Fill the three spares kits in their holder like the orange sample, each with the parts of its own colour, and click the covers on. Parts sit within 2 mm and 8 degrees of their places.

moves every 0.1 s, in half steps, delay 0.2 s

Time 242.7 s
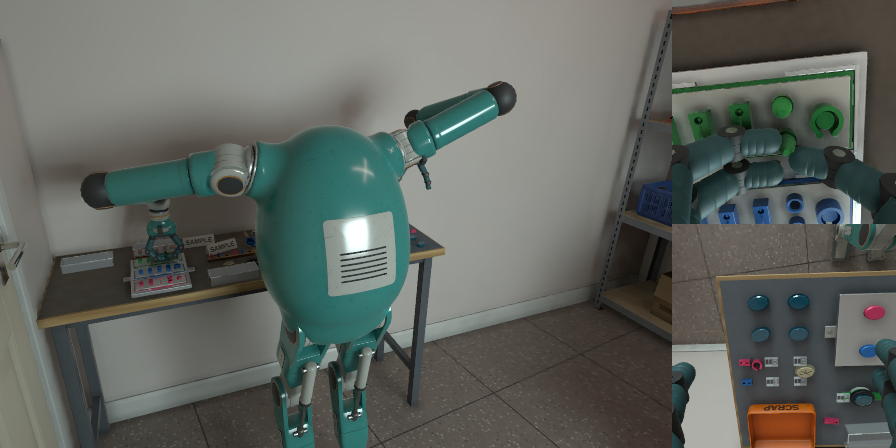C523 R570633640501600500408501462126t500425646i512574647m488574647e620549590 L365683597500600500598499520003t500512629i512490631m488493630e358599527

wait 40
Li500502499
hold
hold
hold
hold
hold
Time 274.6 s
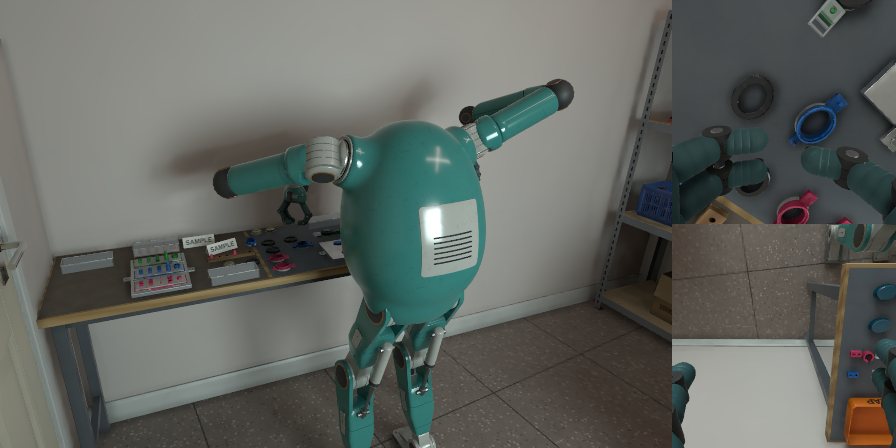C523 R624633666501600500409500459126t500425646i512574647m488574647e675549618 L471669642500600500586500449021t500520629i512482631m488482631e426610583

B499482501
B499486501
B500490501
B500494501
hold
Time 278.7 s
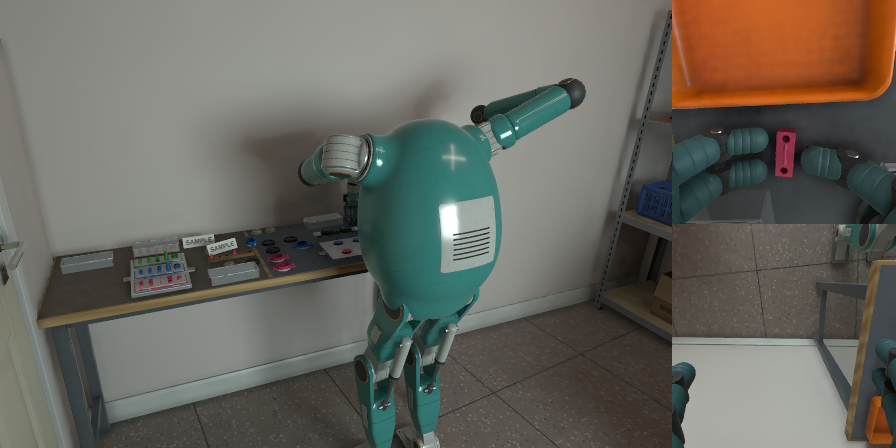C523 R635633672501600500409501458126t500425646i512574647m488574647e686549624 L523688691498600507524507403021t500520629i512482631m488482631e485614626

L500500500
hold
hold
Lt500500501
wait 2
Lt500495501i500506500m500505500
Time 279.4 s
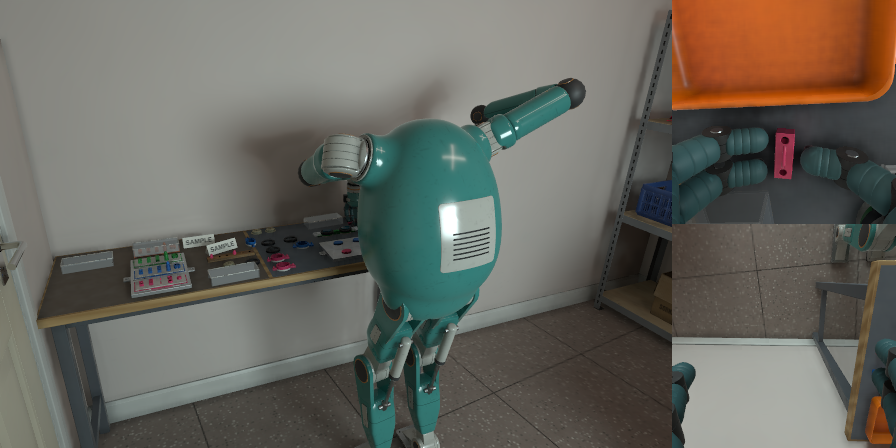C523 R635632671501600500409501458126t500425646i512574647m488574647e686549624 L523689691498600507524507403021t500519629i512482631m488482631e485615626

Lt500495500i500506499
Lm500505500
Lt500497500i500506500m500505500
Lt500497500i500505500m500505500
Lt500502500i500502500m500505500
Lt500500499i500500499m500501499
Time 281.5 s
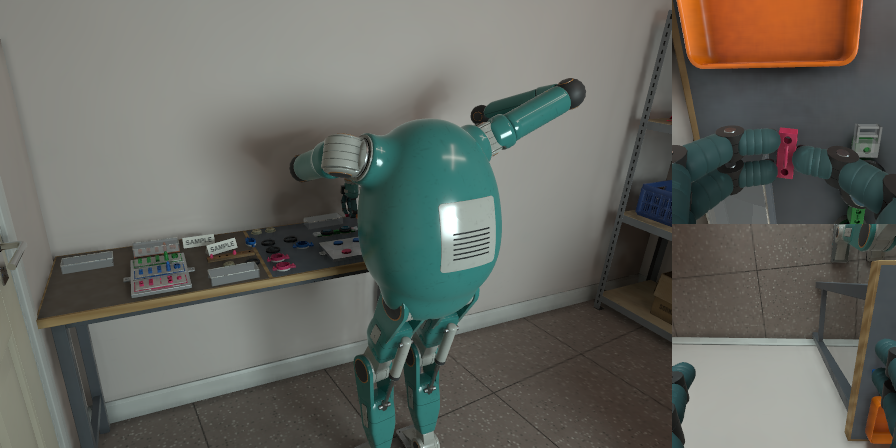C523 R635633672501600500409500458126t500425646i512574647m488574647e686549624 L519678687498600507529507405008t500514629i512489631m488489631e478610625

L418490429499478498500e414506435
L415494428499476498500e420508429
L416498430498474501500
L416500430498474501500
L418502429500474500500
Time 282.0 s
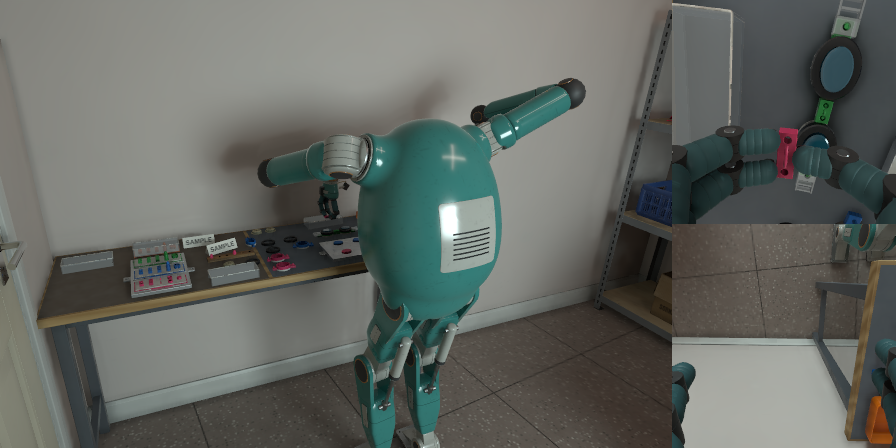C523 R635633672501600500409500458126t500425646i512574647m488574647e686549624 L497674668497600507548507413008t500514629i512489631m488489631e454610609

L418502429500472500500
L416502430498470501500
L416500430497470499500
L419500431499470498500
L419502431500470500500
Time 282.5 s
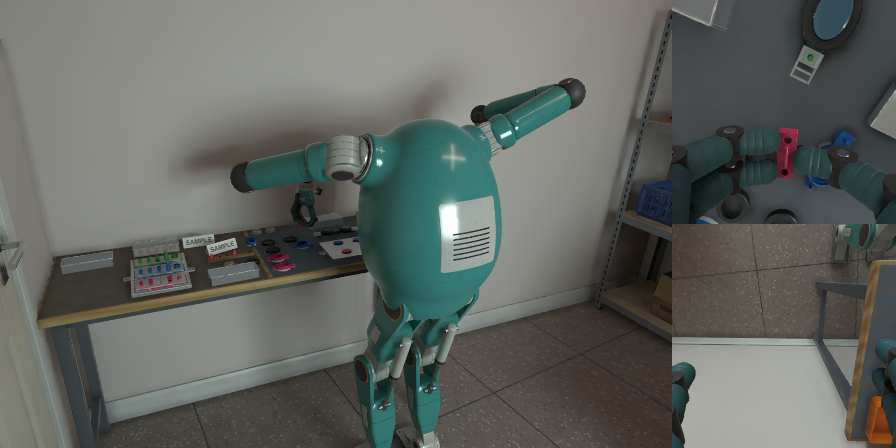C523 R635632672501600500409500458126t500425646i512574647m488574647e686549624 L474674649495600505570507429008t500514629i512489631m488489631e437607587

L418502429500470500500
L416500430500468500500
L416500430500468500500
L418502429500468500500
L418502429498470501500
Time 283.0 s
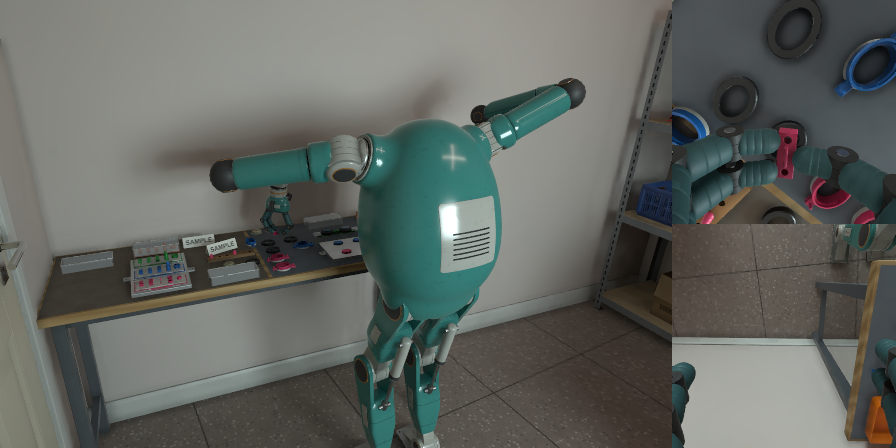C523 R635632672501600500409500458126t500425646i512574647m488574647e686549624 L454674631494600504586507450008t500514629i512489631m488489631e428599563

L418500429498470501500
L416500430500468500500
L416500430500468500500
L418502429500470500500
L418502429500472500500
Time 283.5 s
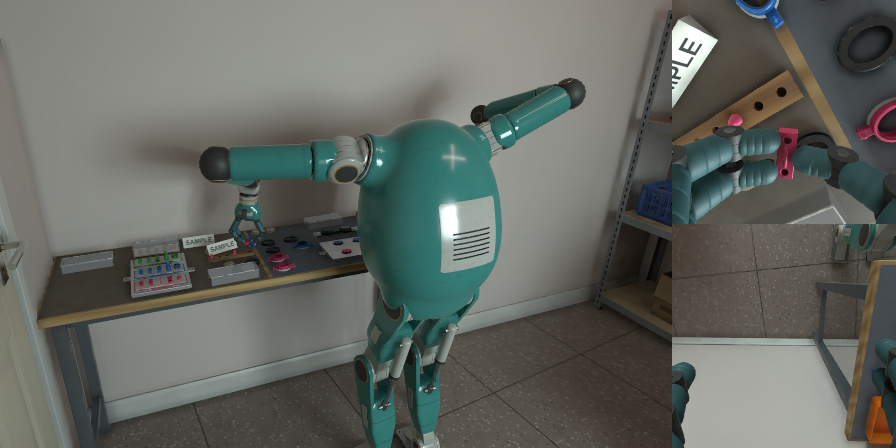C523 R635632672501600500409501458126t500425646i512574647m488574647e686549624 L428674609493600501598507481008t500514629i512489631m488489631e427586543

L418500429502472499500
L416500430500472500500
L419500431500474500500
L418502429500474500500
L418502429500476500500
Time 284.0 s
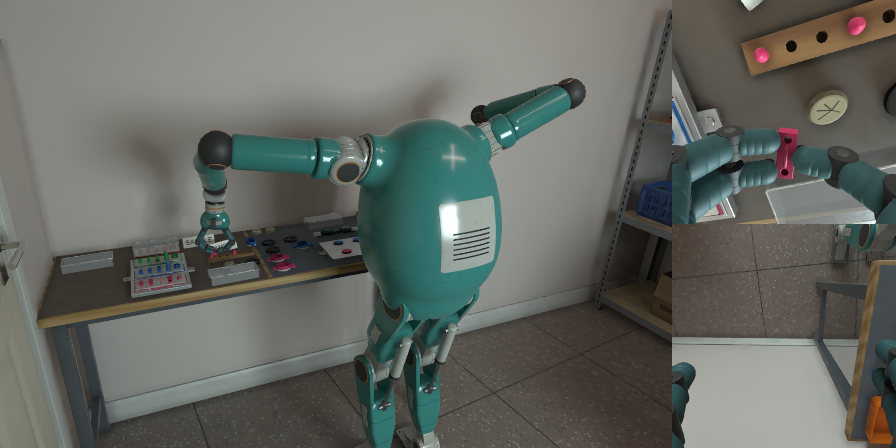C523 R635632671501600500409501458126t500425646i512574647m488574647e686549624 L405674590493600500599507508008t500514629i512489631m488489631e430574532

L418504429500476500500
L418506429500478500500
L419510433500480500500
L431516442500484500500
L448520455500488500500
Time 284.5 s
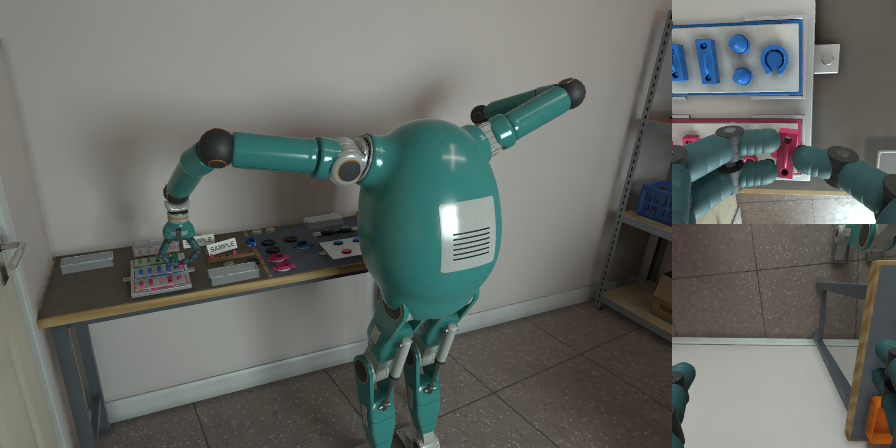C523 R635632672501600500409501458126t500425646i512574647m488574647e686549624 L383674570493600498595507530008t500514629i512489631m488489631e431572530

L470524475498492501500
L488524489
L497514497
hold
hold
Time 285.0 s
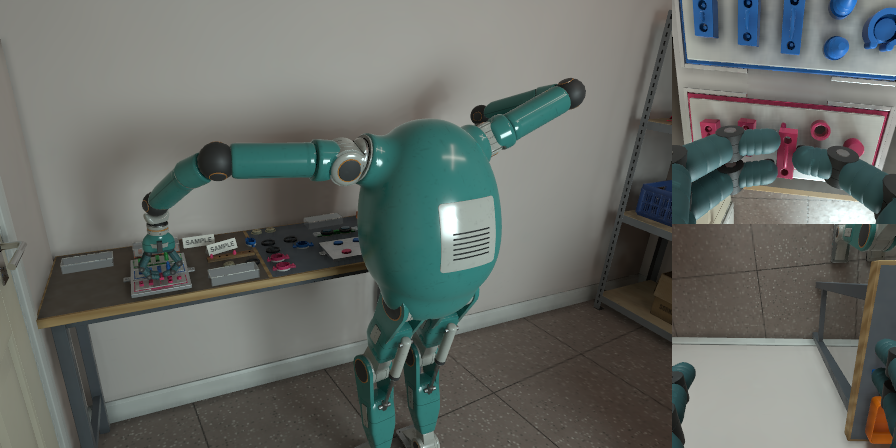C523 R635632672501600500409501458126t500425646i512574647m488574647e686549624 L373680562494600497592507538008t500514629i512489631m488489631e430581531

hold
L498502501
L496504501500498500500
L496504501
L496504499
L497504499
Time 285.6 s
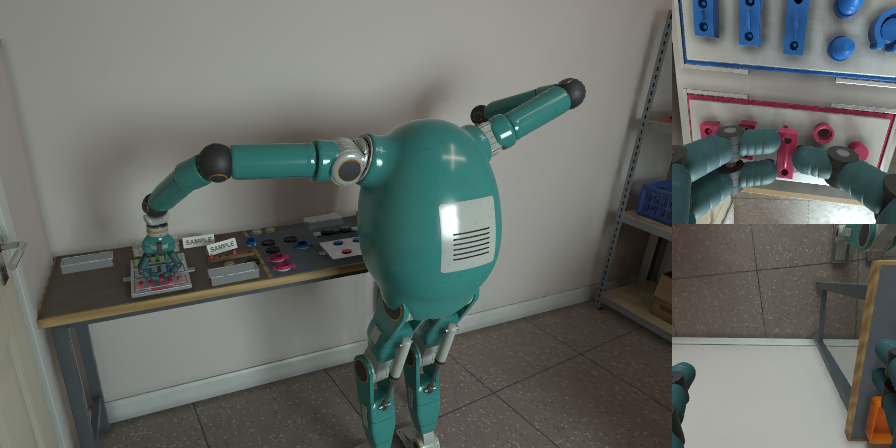C523 R635632672501600500409501458126t500425646i512574647m488574647e686549624 L372681562493600497592507539008t500514629i512489631m488489631e430582531

L500506500
L500506500
L500506500
hold
L500502500
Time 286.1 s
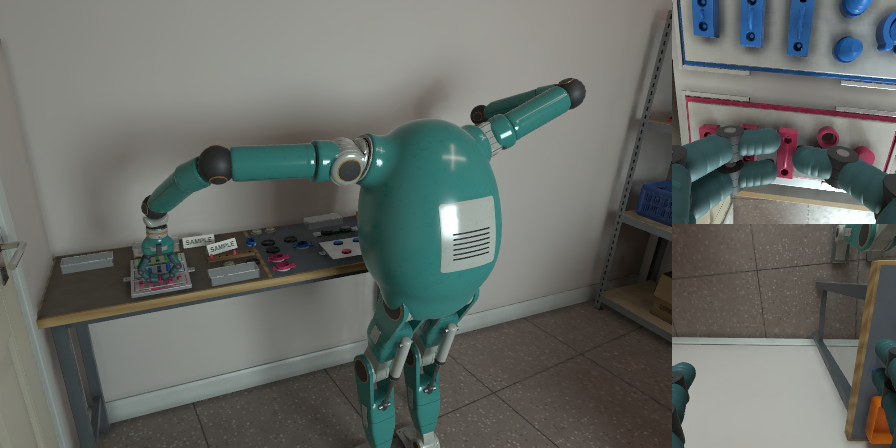C523 R635632672501600500409501458126t500425646i512574647m488574647e686549624 L372682561493600497592507539008t500514629i512489631m488489631e429583531

hold
hold
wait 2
E497500
E479502
E448506
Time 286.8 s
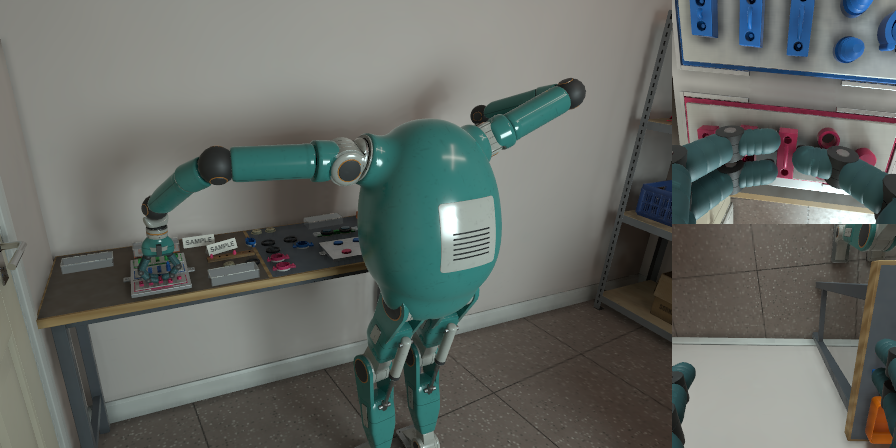C523 R635632672501600500409501458126t500425646i512574647m488574647e686549624 L372682562493600497592507539008t500514629i512489631m488489631e429583531

E415511
E393514
E388514
E402512
E434508
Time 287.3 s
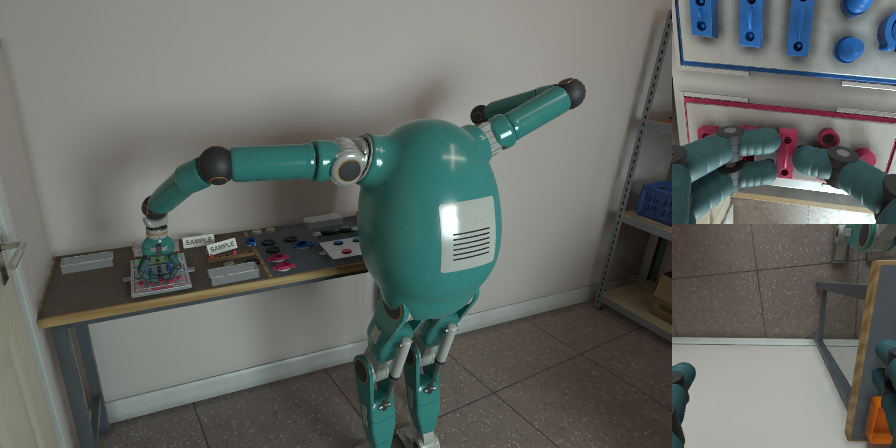C523 R635632672501600500409501458126t500425646i512574647m488574647e686549624 L372682562493600497592507539008t500514629i512489631m488489631e429583531

hold
hold
hold
hold
hold
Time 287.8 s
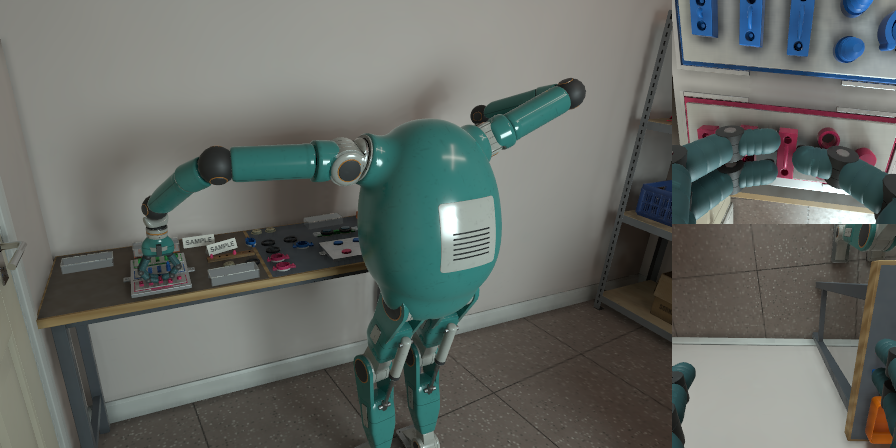C523 R635632672501600500409501458126t500425646i512574647m488574647e686549624 L372682561493600497592507539008t500514629i512489631m488489631e429583531

hold
Lt500498499
Lt500499500i500501500m500501500
Lt500501500i500499500m500499500
Lt500502500i500498500m500498500
Lt500503500i500497500m500497500
Lm500497500
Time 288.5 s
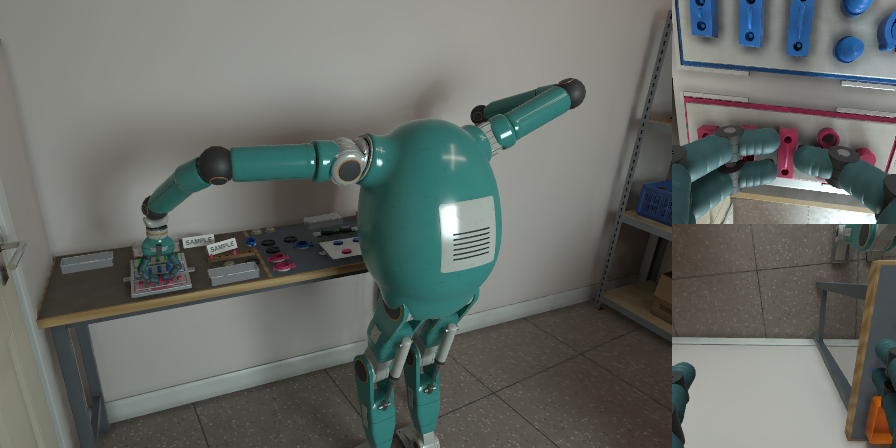C523 R635632672501600500409501458126t500425646i512574647m488574647e686549624 L372682562493600497592507539009t500515630i512489631m488488631e429583531

Li500498500
Lt500500499i500498500m500498500
Lm500498500
L500490500i500498500
L502474501t500501500i500497500m500497500
L523470512501502498500t500505500i500493500m500494500
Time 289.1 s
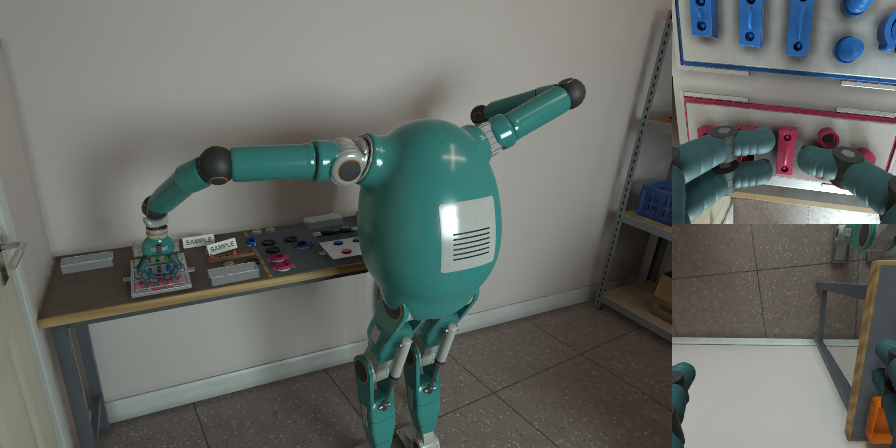C523 R635633672501600500409501458126t500425646i512574647m488574647e686549624 L372682562493600497592507539015t500517629i512486630m488485630e429583531

L554476527501506498500
L577486540500510500500
L588492547500512500500
L595496549500514500500
L595498549501514498500
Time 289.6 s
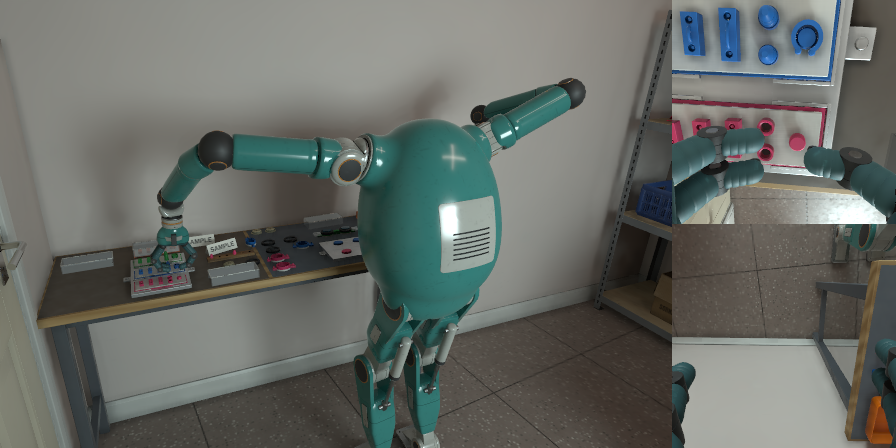C523 R635632672501600500409501458126t500425646i512574647m488574647e686549624 L385676568493600498594507534026t500522629i512479631m488479630e431574529

L593500551501516498500
L593498551501516498500
L595498552499518497500
L596500550498518499500
L593500551500518500500
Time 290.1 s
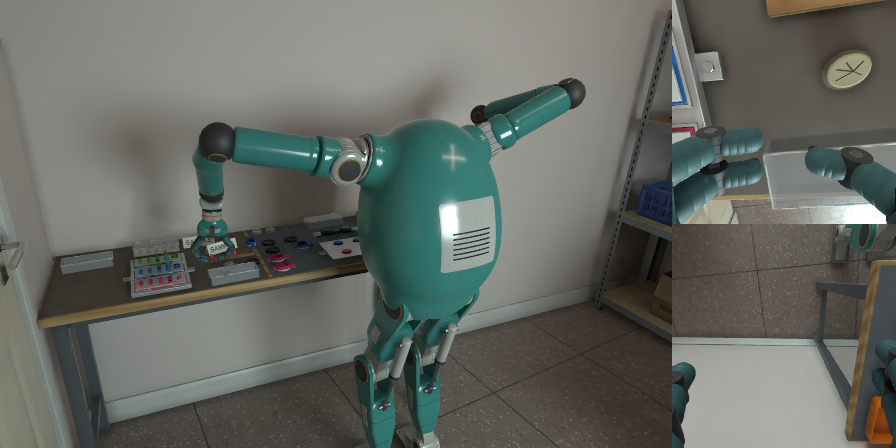C523 R635632672501600500409501458126t500425646i512574647m488574647e686549624 L411676582494600499598506520026t500522629i512479631m488479630e432568529

L593500551501518498500e487530520
L595500549501520498500
L595500549499520497500
L595502549499520497500
L593500551500520500500
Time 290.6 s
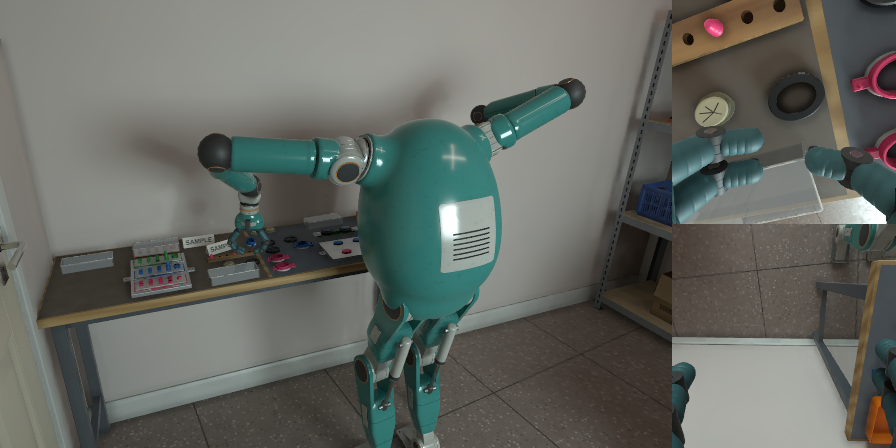C523 R635632672501600500409501458126t500425646i512574647m488574647e686549624 L434676595495600500600505503026t500522629i512479631m488479630e429576533

L593500551500520500500
L595500552499520497500
L596500550499522497500
L596500550500522500500
L596500550500520500500
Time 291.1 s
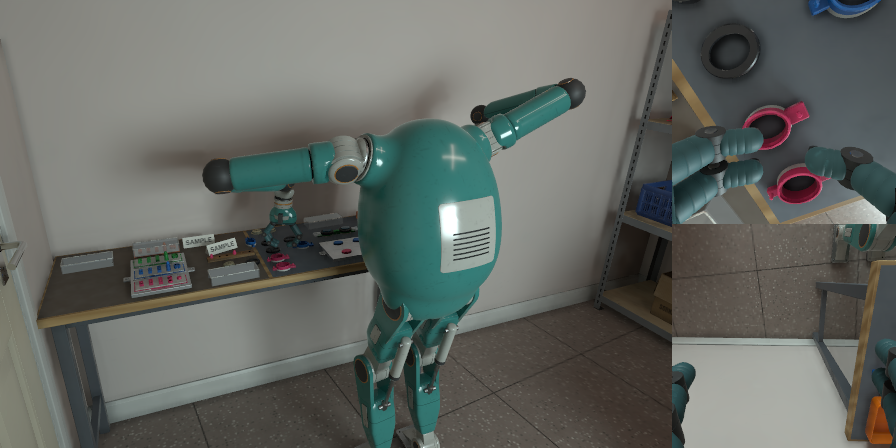C523 R635632672501600500409501458126t500425646i512574647m488574647e686549624 L463676610496600501598504482026t500522629i512479631m488479630e427595547

L596500550499520497500
L595500549499522497500
L595500549500522500500
L595500552500520500500
L596500550498520499500
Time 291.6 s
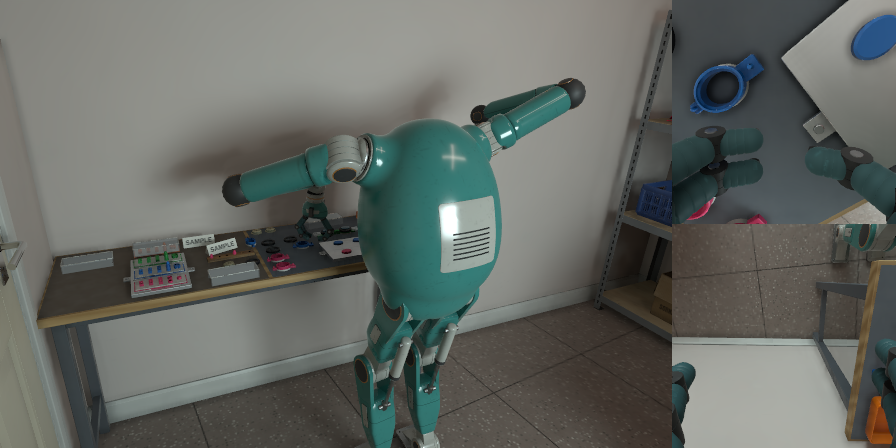C523 R635632672501600500409501458126t500425646i512574647m488574647e686549624 L489676624498600501593503462026t500522629i512479631m488479630e434613572

L596500550499520497500
L595500549499520497500
L595500549500520500500
L596500550500520500500
L596498550499520497500
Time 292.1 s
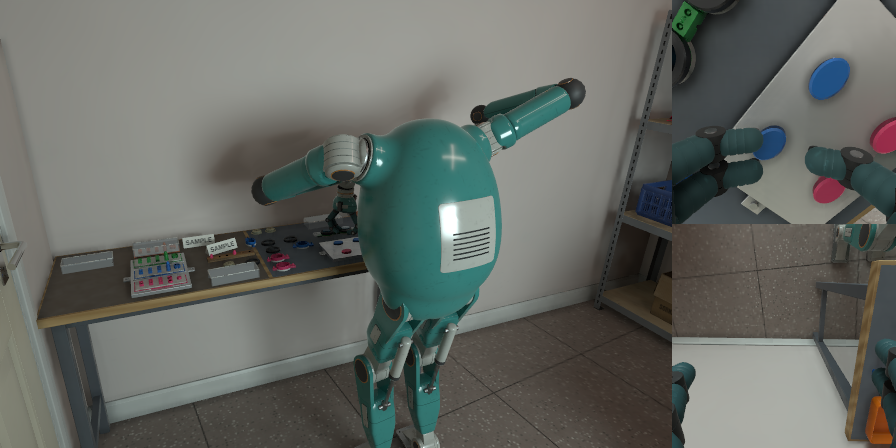C523 R635632672501600500409501458126t500425646i512574647m488574647e686549624 L516676638499600501584501445026t500522629i512479631m488479630e450621598

L595498549499518497500
L595500549501516498500
L595500549500516500500
L595500549500516500500e594494546
L596502550501516498500e597492538
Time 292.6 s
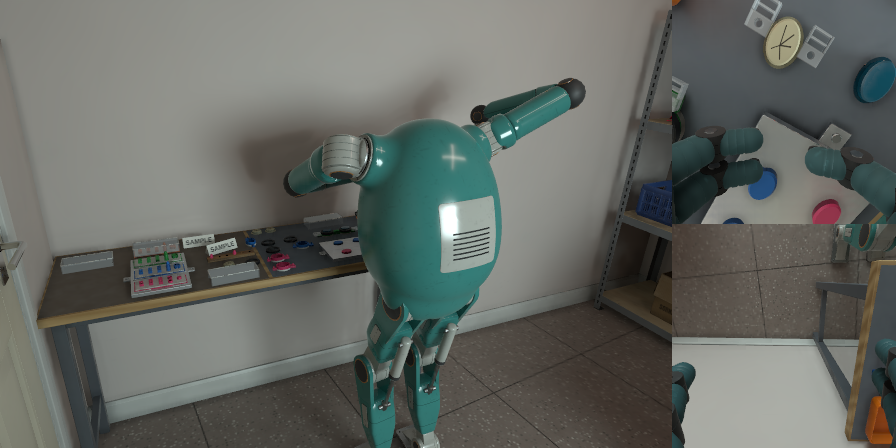C523 R635632672501600500409501458126t500425646i512574647m488574647e686549624 L542676652499600500573500432026t500522629i512479631m488479630e473621618

L595506549501514498500e599486531
L593506548501514498500e604482524
L581516540501512498500
L562524533501508498500
L538528522500506500500
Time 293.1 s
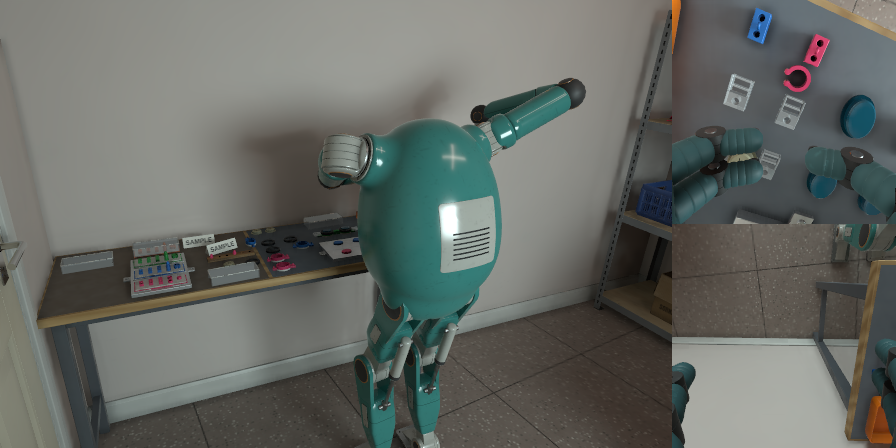C523 R635632672501600500409501458126t500425646i512574647m488574647e686549624 L568677666500600500562500422026t500522629i512479631m488479630e501617628

L517526511
L505518503
L500508500501500498500
hold
hold
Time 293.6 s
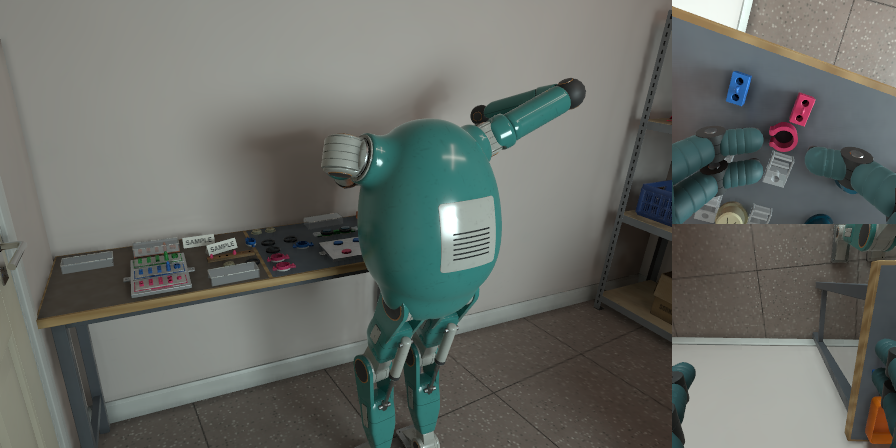C523 R635633672501600500409501458126t500425646i512574647m488574647e686549624 L575683670500600499560500420026t500522629i512479631m488479630e514616628

hold
L500502500
L500506500
L502508501500502500500
L502508501
L500508500500502500500
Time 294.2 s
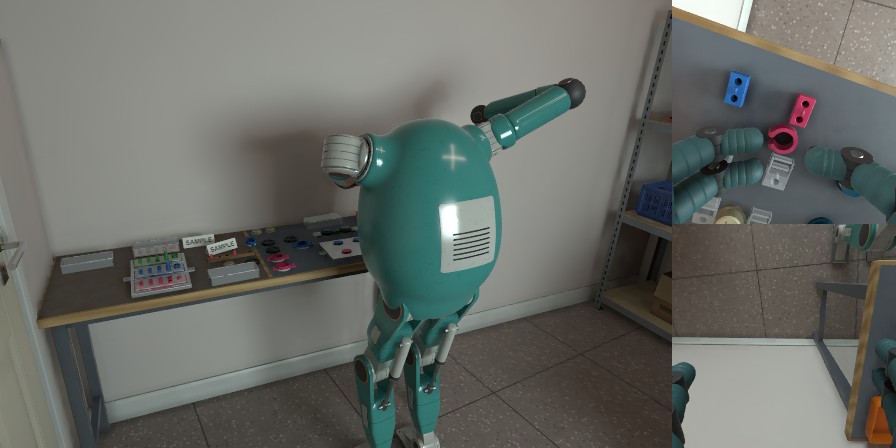C523 R635632672501600500409501458126t500425646i512574647m488574647e686549624 L575684670500600500559499420026t500522629i512479631m488479630e514617628

L500508500
L500510500
L500510500
L500510500
L501512498
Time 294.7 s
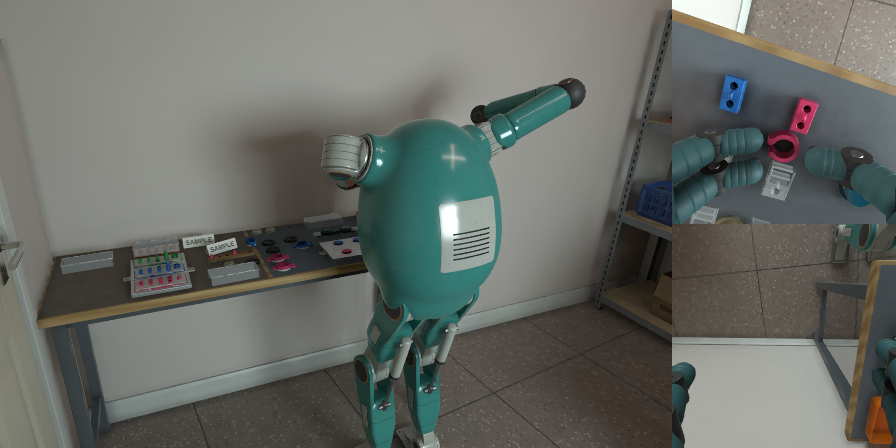C523 R635632672501600500409501458126t500425646i512574647m488574647e686549624 L575687670500600500558500419026t500522629i512479631m488479630e514618628

L501510498
L500508500
L500500500
Lm500500501
hold
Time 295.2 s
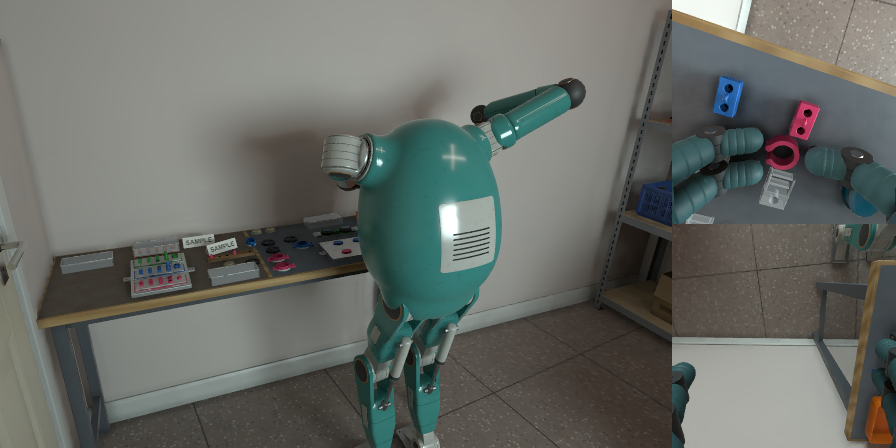C523 R635632671501600500409501458126t500425646i512574647m488574647e686549624 L575688670500600500558500419026t500522629i512479631m488479630e515618627

hold
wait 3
L500498500t500496500i500504500m500504500
Lt500495500i500505500m500505500
Li500505500m500505500
Lt500497500i500505500m500505500
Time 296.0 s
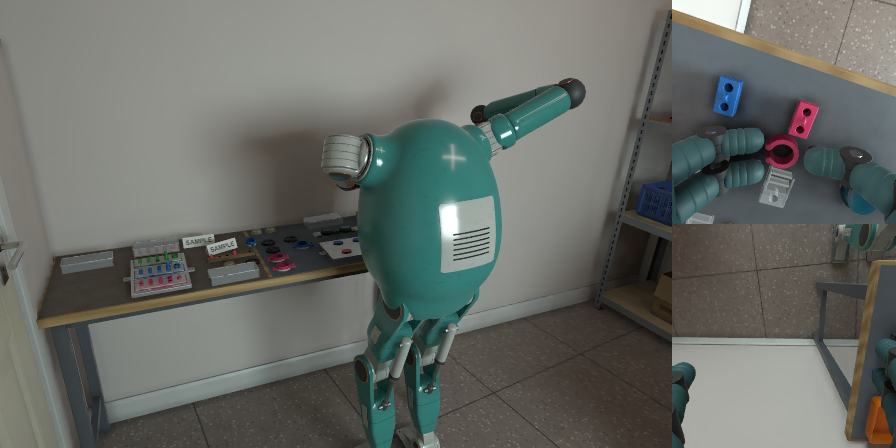C523 R635632672501600500409501458126t500425646i512574647m488574647e686549624 L575688670500600500558500419023t500520629i512480631m488481631e515618627

Lt500498500i500505500m500505500
Lt500502500i500501500m500501500
Lt500500499i500501499m500501499
L500502500t500499499
L500500500t500497499i500502499m500503499
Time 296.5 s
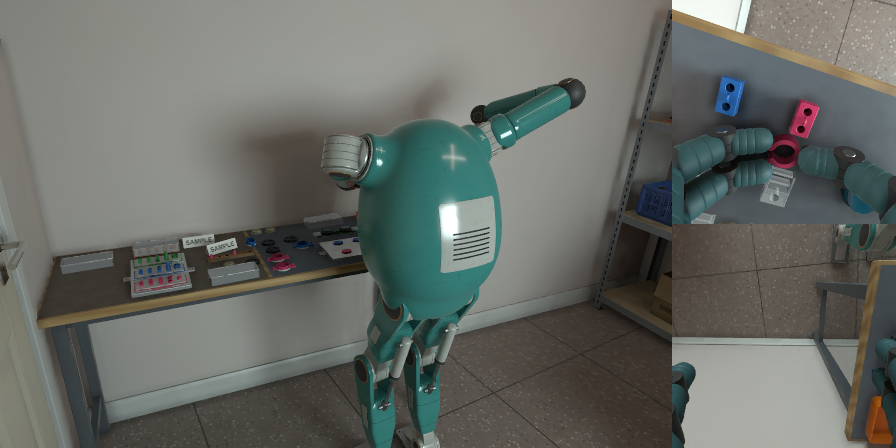C523 R635632672501600500409501458126t500425646i512574647m488574647e686549624 L575688670500600500558500419016t500518629i512485631m488485631e515618628

L500494500
L500488500
L500482500t500499500
L501478498
L500486500t500499500i500502500
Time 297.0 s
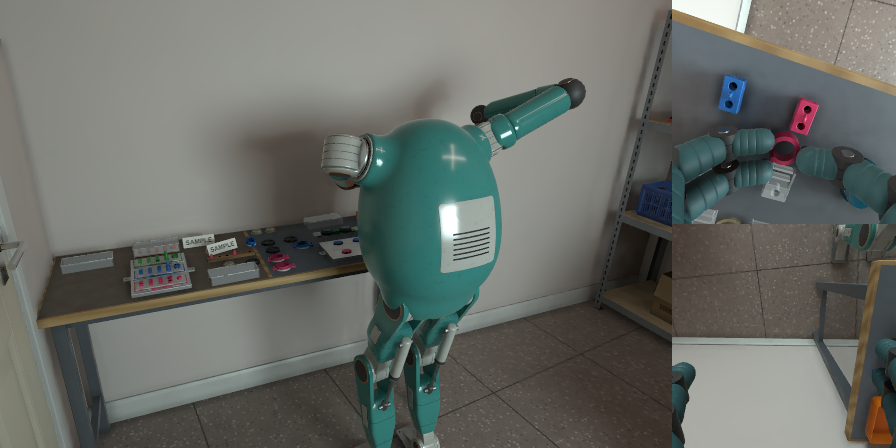C523 R635633672501600500409501458126t500425646i512574647m488574647e686549624 L575686670500600500558499419014t500517629i512486630m488486631e514618628

hold
hold
Lt500498499
L500498500
L496486500500496500500
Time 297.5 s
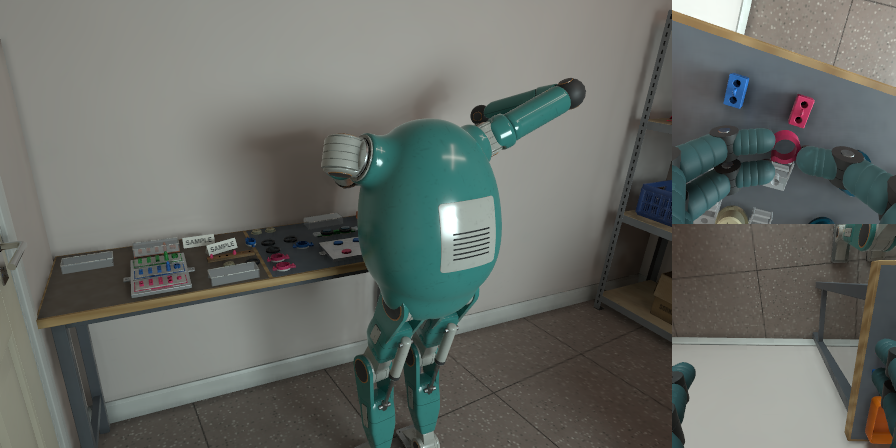C523 R635632672501600500409501458126t500425646i512574647m488574647e686549624 L575684670500600500558499419013t500517629i512486631m488487630e514616628

L485476497500490500500
L462474492500478500500
L438478489500464500500
L419484486500450500500
L413490484500442500500e417526477
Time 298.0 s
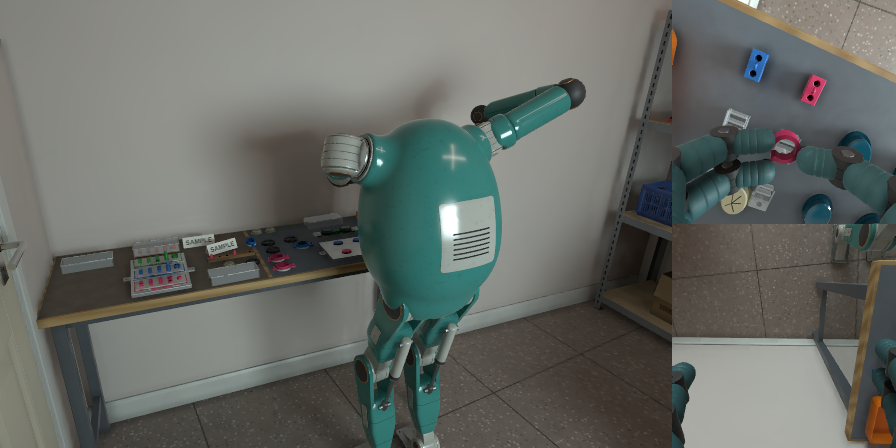C523 R635633672501600500409500458126t500425646i512574647m488574647e686549624 L569679668500600500568500427013t500517629i512486631m488487630e508616629

L409498482500438500500
L409502482500436500500i500502499
L410508485500438500500
L413516484500442500500
L428528487499452502500
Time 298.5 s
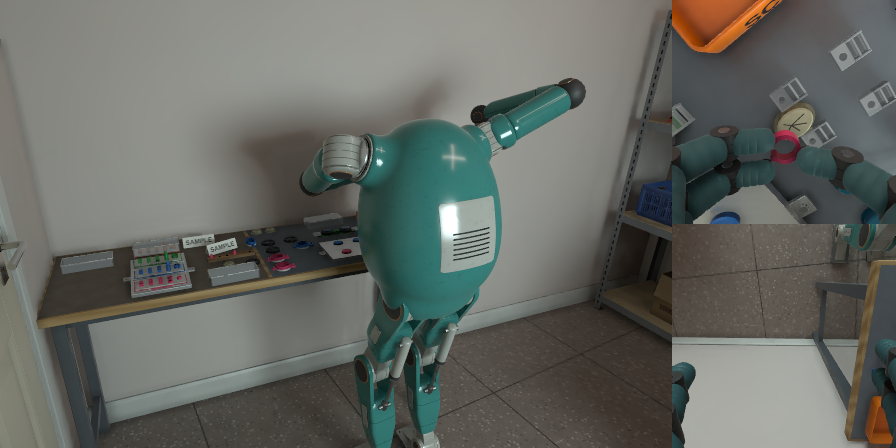C523 R635633672501600500409500458126t500425646i512574647m488574647e686549624 L548677664500600501595500469013t500517629i512486631m488487630e486622623

L451536492499466502500
L474534495500482500500
L491526499500492500500e500518486
L500516500
L502508501
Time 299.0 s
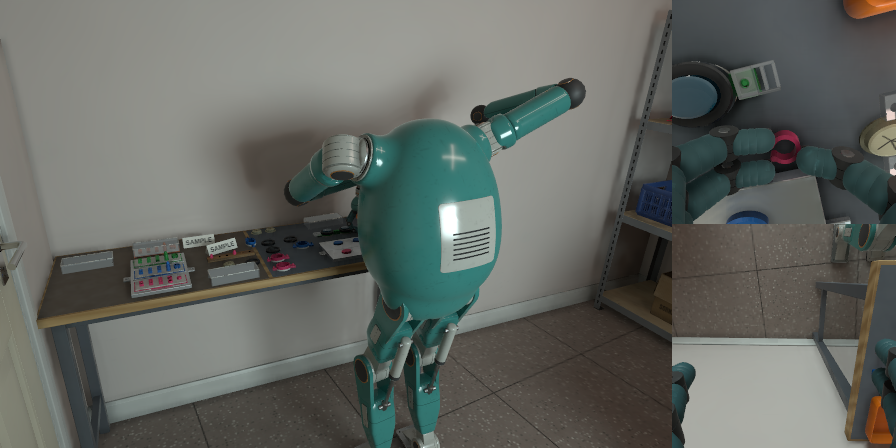C523 R635632672501600500409501458126t500425646i512574647m488574647e686549624 L531685661500600500600500508013t500517629i512486631m488487630e474627614

L500504500
hold
L500502500t500499500i500501500
Lt500501500i500499500m500499500
Lt500503500i500498500m500497500
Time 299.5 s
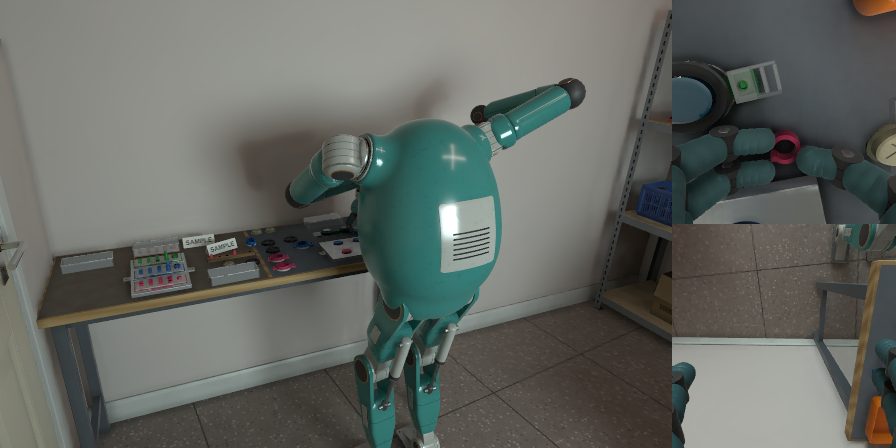C523 R635632672501600500409501458126t500425646i512574647m488574647e686549624 L531687661500600500600500508013t500517629i512486631m488487630e475629613

Lt500504500i500496500m500496500
Lt500506500i500492500m500492500
Lt500504500
hold
hold
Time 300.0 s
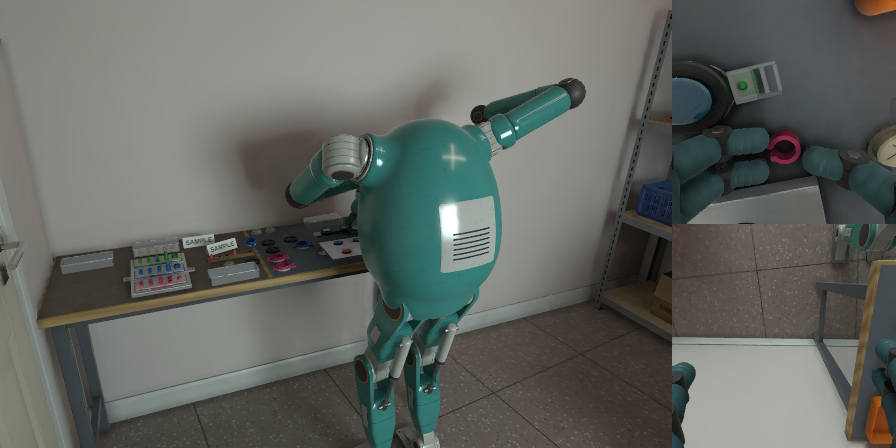C523 R635633672501600500409501458126t500425646i512574647m488574647e686549624 L531687661500600500600500508023t500522629i512481631m488481631e475629613

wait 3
L500500500500498500500
L500500500500490500500
L502500501500480500500
L502502501500474500500
L502502501500474500500
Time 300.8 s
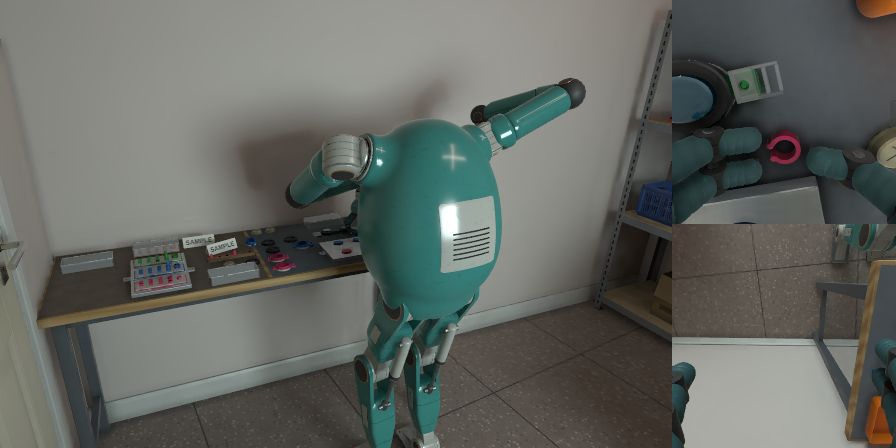C523 R635632672501600500409501458126t500425646i512574647m488574647e686549624 L531687661500600500599500511028t500523629i512478631m488478631e475629613

L500502500500474500500
L499502502500476500500
L499504502500486500500
L500506500
L500508500
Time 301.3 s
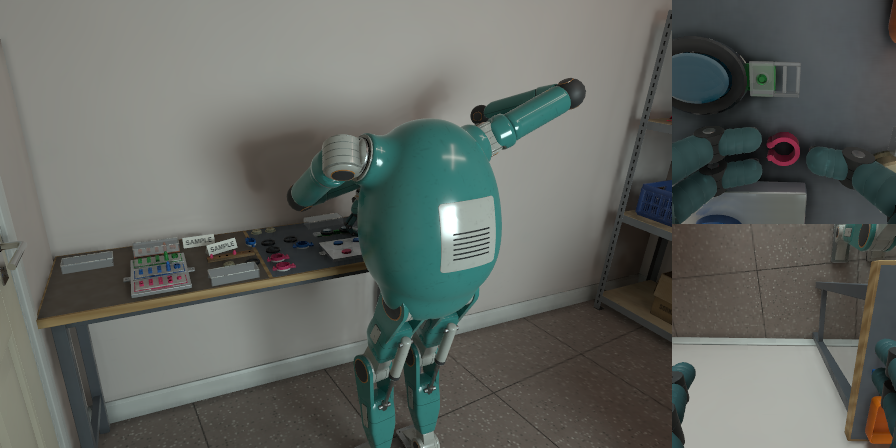C523 R635632672501600500409501458126t500425646i512574647m488574647e686549624 L531688661500600500594500533028t500523629i512478631m488478631e476631612

L500508500
L500500500
hold
hold
Li500501500
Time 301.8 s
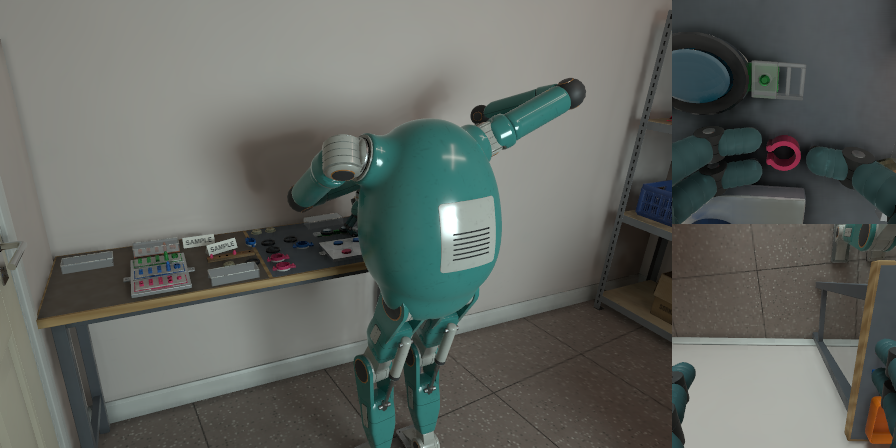C523 R635633671501600500409501458126t500425646i512574647m488574647e686549624 L531689661499600500593501536028t500523629i512478631m488478630e477632612

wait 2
Lt500499500i500501500m500501500
Lt500495500i500505500m500505500
hold
Li500505500m500505500
Lt500497500i500505500m500505500
Li500505500m500505500
Lt500502500i500500499m500505500
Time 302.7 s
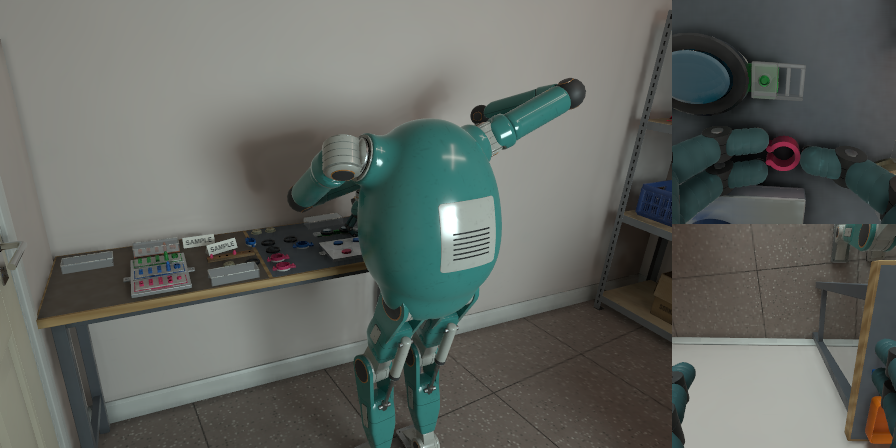C523 R635632672501600500409501458126t500425646i512574647m488574647e686549624 L531689661500600500593501536019t500519629i512483631m488483630e476632612

Lt500501500i500501499m500501500
Lt500498499i500502499
hold
hold
L500496500i500503499m500501499
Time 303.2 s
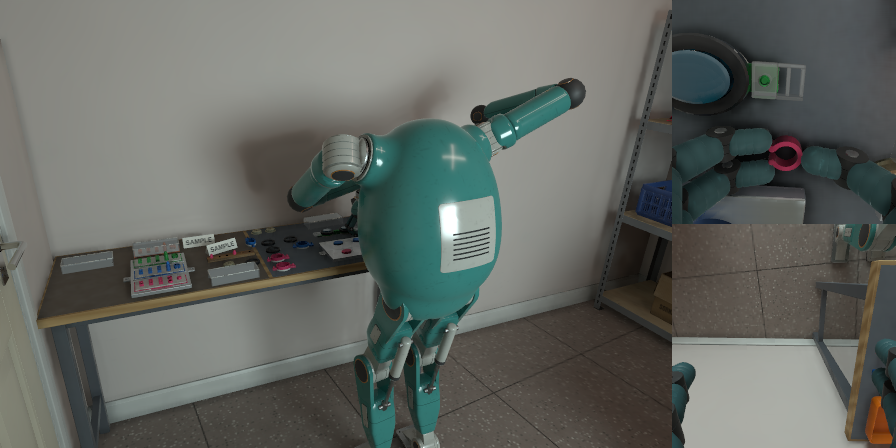C523 R635632672501600500409501458126t500425646i512574647m488574647e686549624 L531689661500600500593501536017t500520629i512484630m488486631e476632612

L500492500t500498499
L500484500
L500478500
L500482500
hold
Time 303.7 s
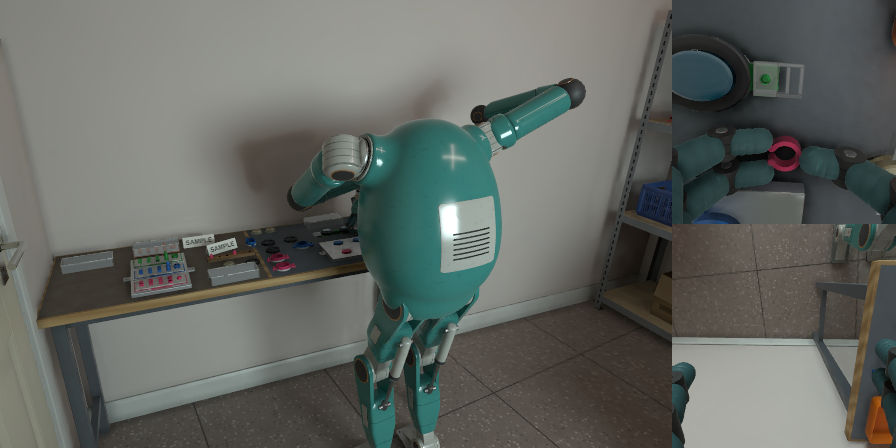C523 R635633672501600500409501458126t500425646i512574647m488574647e686549624 L531687661500600500593500536016t500518629i512485631m488486630e476631612

hold
hold
E510499
E535495
E568491
E597487
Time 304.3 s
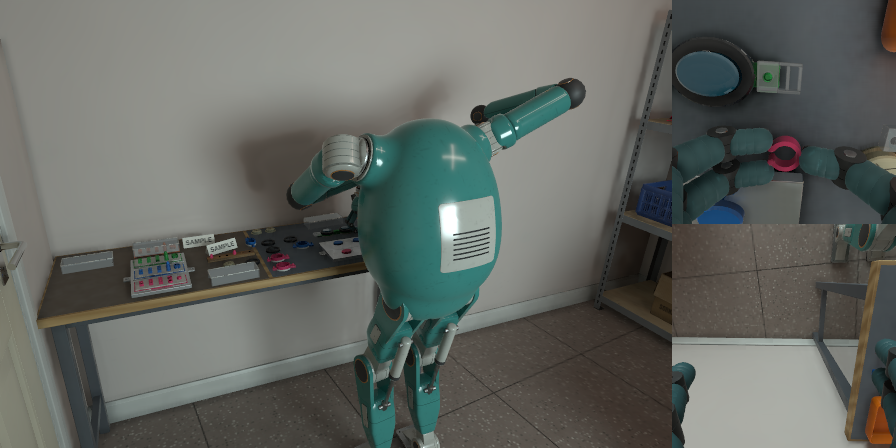C523 R635632672501600500409501458126t500425646i512574647m488574647e686549624 L531685661500600500593501536016t500518629i512485631m488486630e476630613

E612485
E607486
E584489
hold
hold
